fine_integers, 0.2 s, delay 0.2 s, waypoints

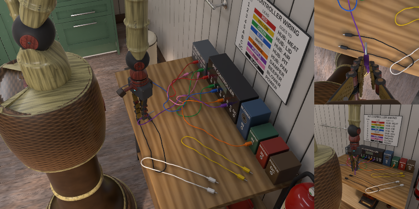R 341 -83 141, 1 1 -100, 34 -94 0, 12. Base. Camera 160 -952 1088, 19 68 -71, 96 -29 -3
34055,-8345,14101,-30881,-5433,-108,1162,0,0,0

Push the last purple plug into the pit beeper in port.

33103,-21652,14101,-31057,-4387,-111,0,-9,-4,-4
